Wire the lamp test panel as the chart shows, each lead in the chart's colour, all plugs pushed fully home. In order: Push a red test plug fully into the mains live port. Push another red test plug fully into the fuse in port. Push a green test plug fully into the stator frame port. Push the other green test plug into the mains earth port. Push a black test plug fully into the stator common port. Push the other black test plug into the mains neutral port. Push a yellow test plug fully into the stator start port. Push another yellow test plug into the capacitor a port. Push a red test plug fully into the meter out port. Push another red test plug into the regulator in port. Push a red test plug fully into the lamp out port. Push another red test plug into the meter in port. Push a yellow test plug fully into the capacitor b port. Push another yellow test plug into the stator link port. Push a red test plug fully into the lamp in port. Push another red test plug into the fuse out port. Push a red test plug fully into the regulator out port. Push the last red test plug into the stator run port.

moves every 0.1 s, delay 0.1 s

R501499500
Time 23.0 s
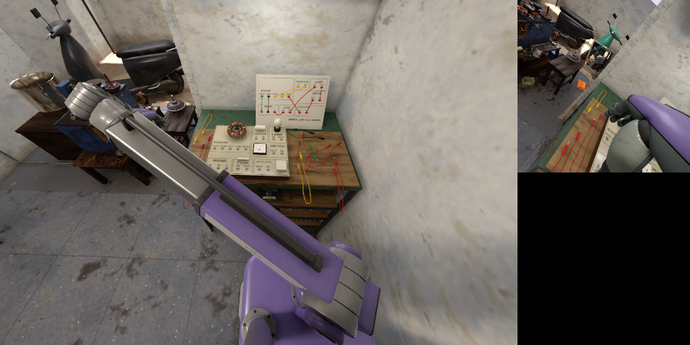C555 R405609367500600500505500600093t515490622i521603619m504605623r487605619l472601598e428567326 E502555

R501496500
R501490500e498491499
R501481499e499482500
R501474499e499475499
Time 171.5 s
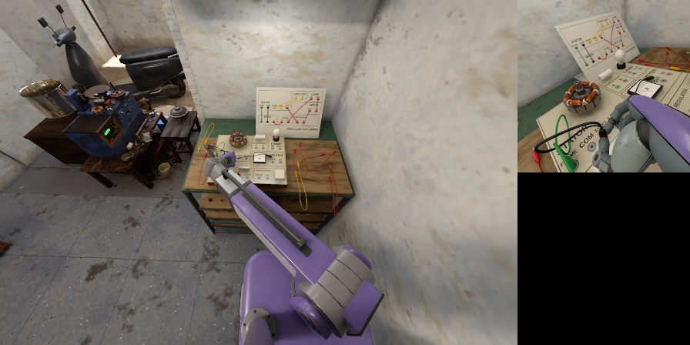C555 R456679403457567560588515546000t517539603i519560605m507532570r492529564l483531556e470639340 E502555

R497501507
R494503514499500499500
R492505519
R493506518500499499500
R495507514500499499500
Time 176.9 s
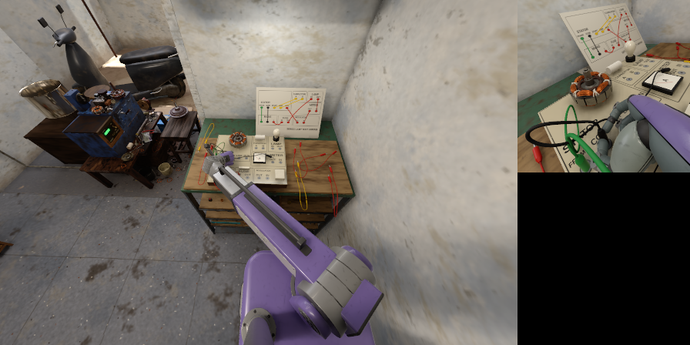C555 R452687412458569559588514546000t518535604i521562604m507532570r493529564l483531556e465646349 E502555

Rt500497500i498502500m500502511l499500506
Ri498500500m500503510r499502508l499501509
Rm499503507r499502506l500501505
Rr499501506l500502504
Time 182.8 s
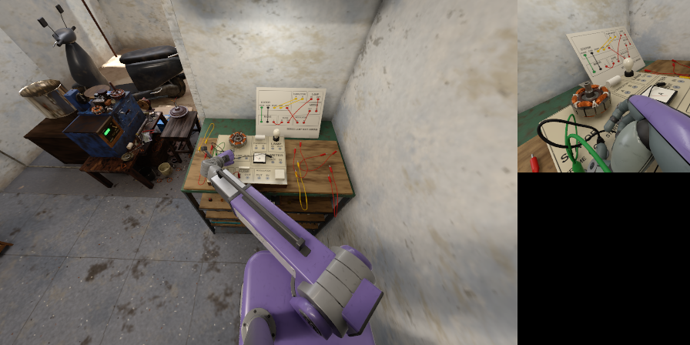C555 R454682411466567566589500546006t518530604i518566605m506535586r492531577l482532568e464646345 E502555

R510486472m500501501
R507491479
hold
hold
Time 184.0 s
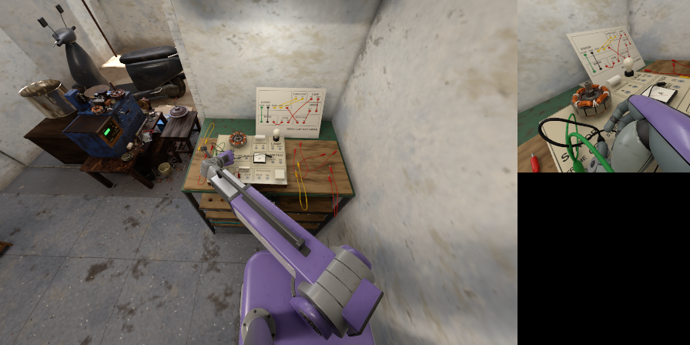C555 R453684412466567566589500546002t518533603i518564604m506536585r492531577l482532569e464646345 E502555

Rt500498501i500501501m500501502r500500501l500501502
R500500501
hold
hold
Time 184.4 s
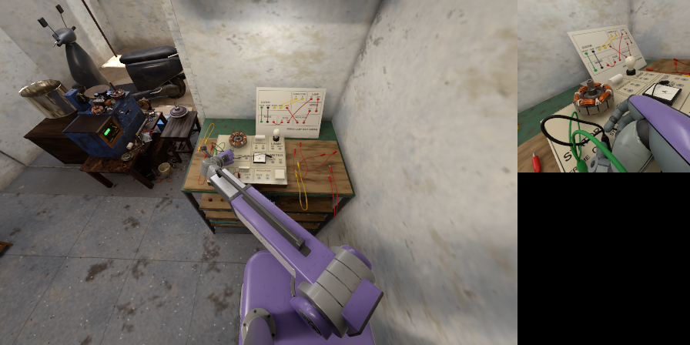C555 R452685413466567566589500546004t518532604i518564605m506537587r492531578l482532571e463648347 E502555

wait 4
Rt500501500i500499500
Rt500505500i500496499
hold
Ri501496499
Rt500502500i501496499
Ri501496500
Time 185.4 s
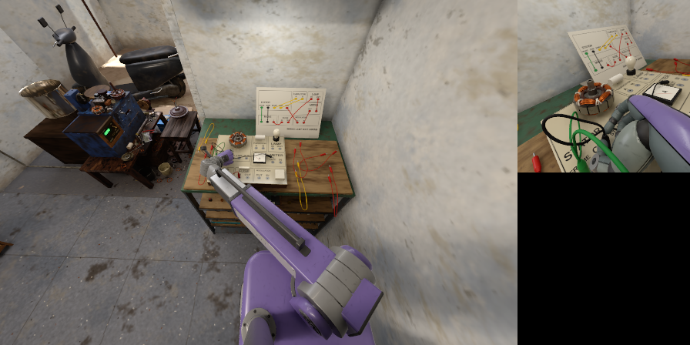C555 R452685413466567566589500546000t518535604i519561604m506537587r492531579l482532571e463648347 E502555

R502499500t500497500i500499500
Rt500503498i500496498m500499498r500500498l501500499
R501499500t501509495i501492495m500498496r500499496l501499496
Rt501513493i502489493m500498496l502499496
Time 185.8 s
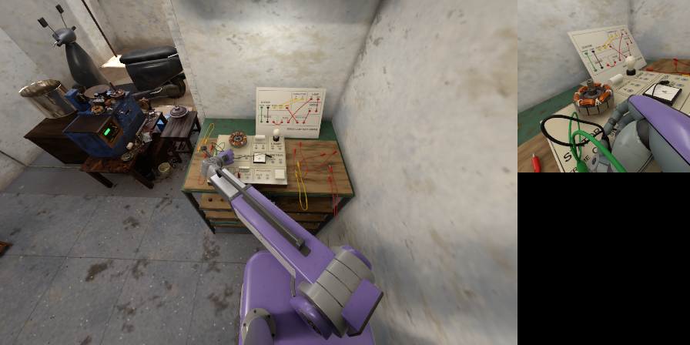C555 R452685413466567566589500546000t518535604i519558604m506537587r492531578l482532571e463648347 E502555

Rm500498496r500499496l502499496
Rt501515491i502488492m500498496r500499496l502500496
Rt501517490i501486491m500498496r500499496l501499496
Rt502518488i502485489m500499496r500499496l501499496
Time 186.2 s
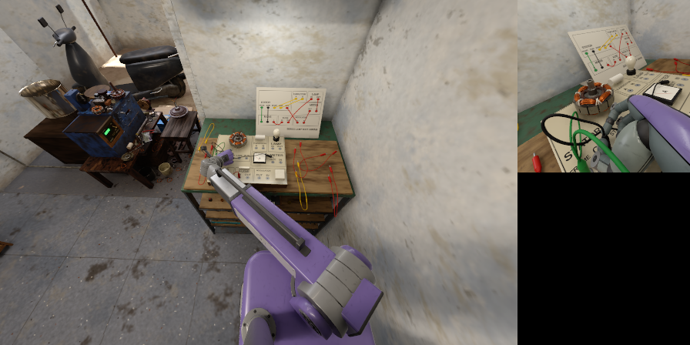C555 R452685413465567566589500546000t518537604i521556603m506534581r492530574l483531565e463648347 E502555

Rt502519487i503484488m501499496r500499496l500499496
Rm501499496r500499496
Rm500499496r500499496l500500498
R501501499m500499496r500499496l501501498
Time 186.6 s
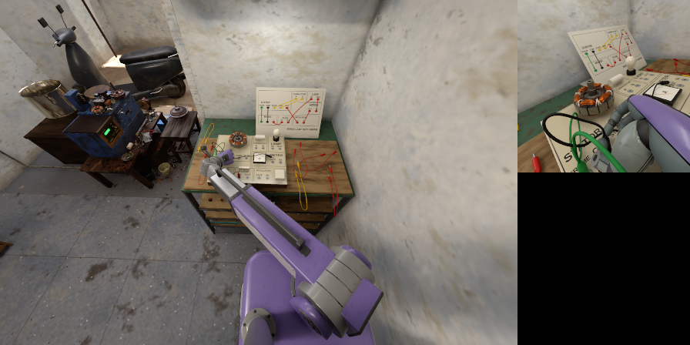C555 R452684414466567566589500546000t518537605i519556603m507532576r492529569l483530559e463648347 E502555

R501502499
R501503499m500500497r500500497l500501499
R501504500
R501504500
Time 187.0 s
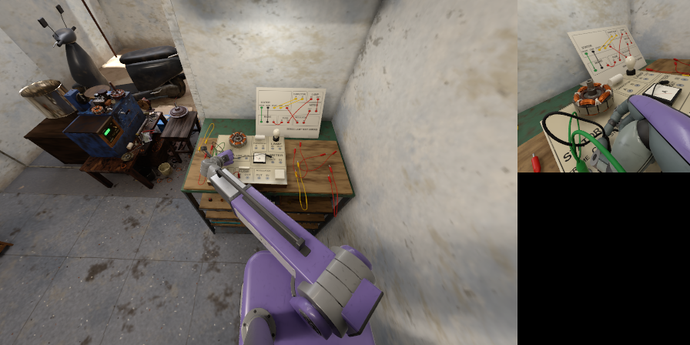C555 R452685413466567566589500546000t519537604i520555602m507532572r492528566l483531557e463648347 E502555

R501504500m500501498r500501498
R500505500
R500506500
R500506500
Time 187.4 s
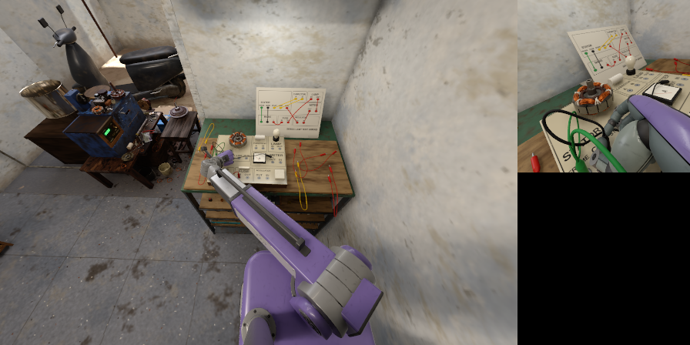C555 R452685414466567566589500546000t520537604i520555602m507532570r492529565l483531557e463648347 E502555

R501506500
R501507500
R501509500
R501507499
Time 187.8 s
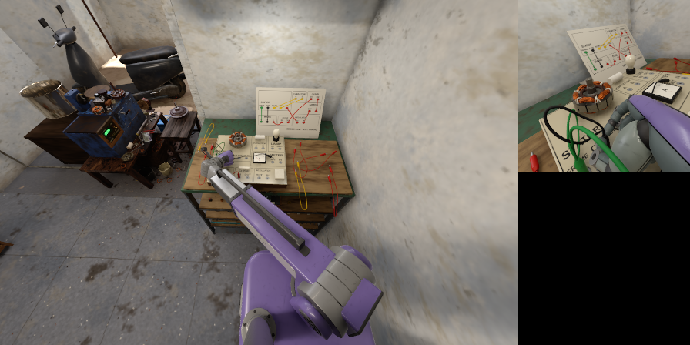C555 R452686414466567566589500546000t520537604i520555602m507533570r492529565l483531557e463649348 E502555

R501508499
hold
hold
R500503500
R500499500
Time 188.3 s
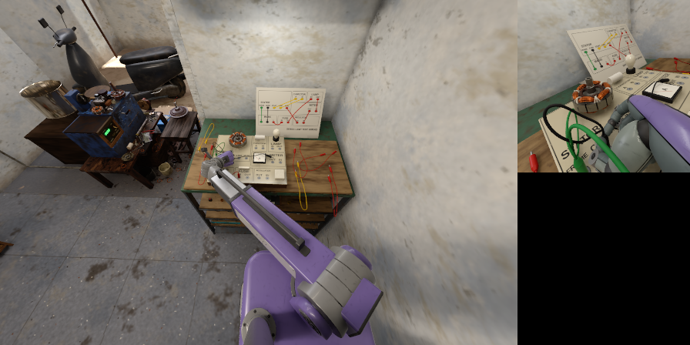C555 R452687414466567566589500546000t521537604i520555602m507533570r492529565l483531557e462650348 E502555

R500497500
R501496499t499515491i502488492
R501496499t501505497i501496497
R501497499t501499500i500500499r499500500
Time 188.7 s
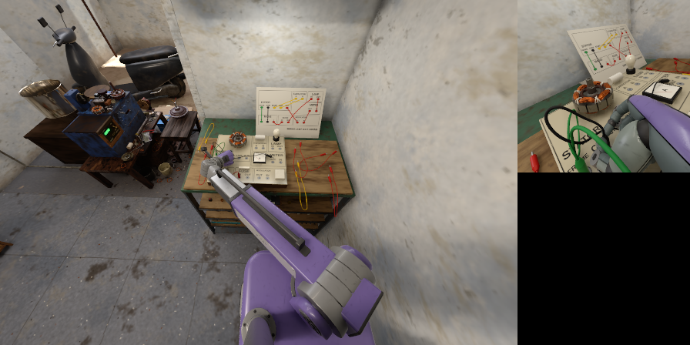C555 R453686413466567566589500546000t520537605i520556603m507533570r492529565l483531557e463649347 E502555

Ri500501500r500500501
Rt501498500i500501500r501500500
Ri500501500r500500499
Rt500497500i499503501r500500499
Rt500494501i499507502m500500505r499500503l500500503
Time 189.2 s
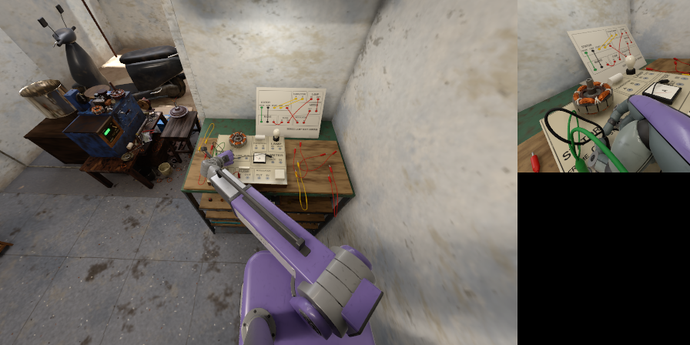C555 R453685413466567566589500546000t521535605i520557603m507533570r493529565l483531557e463648347 E502555

Rt498496500m500501511r499501505l500500505
Rt497498499i499504501m499501511r499501505l499500509
Rm499503510l500500505
R502498498t498499499i499502500m499503507r500501503l500500506
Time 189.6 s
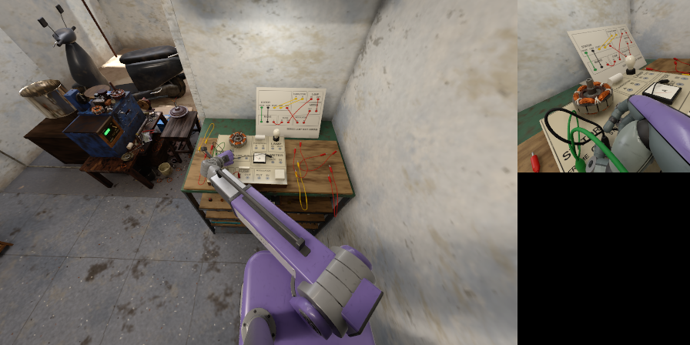C555 R452685413466567566589500546003t520530605i519563605m507533577r492529569l483531561e463648347 E502555

R503496495m500501503r500501503l500500505
R506491490m500501503r500501503
R509487484m500501502r500501503l500501502
R511485476r500501503l501501502
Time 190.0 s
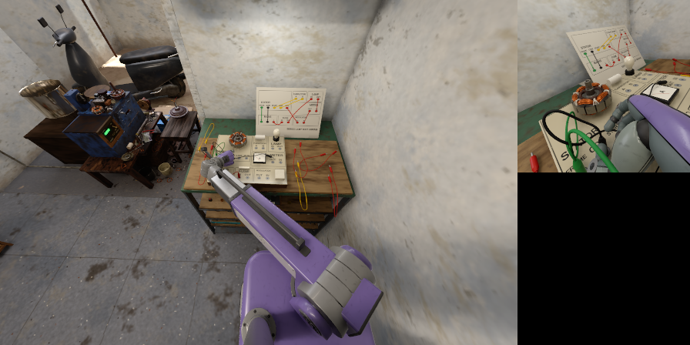C555 R453684411466567566589500546006t517530604i518566605m506535585r492531575l482531568e464647345 E502555

R510486472
R507491480l500501502
hold
R501499499
